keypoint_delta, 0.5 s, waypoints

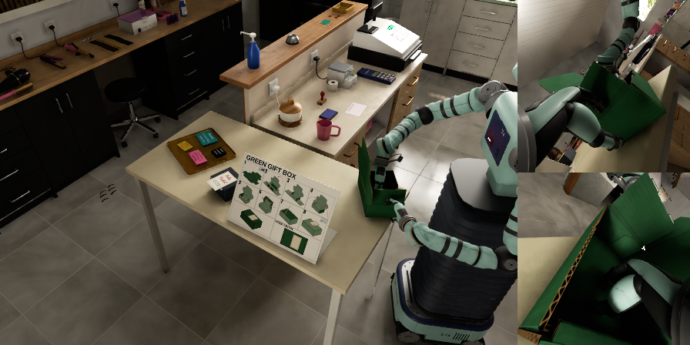R 500 1237 1303, -7 100 2, -32 0 -95, 30, tips 13 18 104, 17 60 106, 3 60 105. L 504 1181 1113, -23 77 60, 14 63 -76, 54, tips 12 -6 105, 17 -73 106, 4 -72 105. Base. Camera 2113, -1 65 76, 100 2 0

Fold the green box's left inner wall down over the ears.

R499512499503499511500502501t500500500i501511500m500500500 L492483501483490524504459527t500504500i500490499m500495500 B500500500
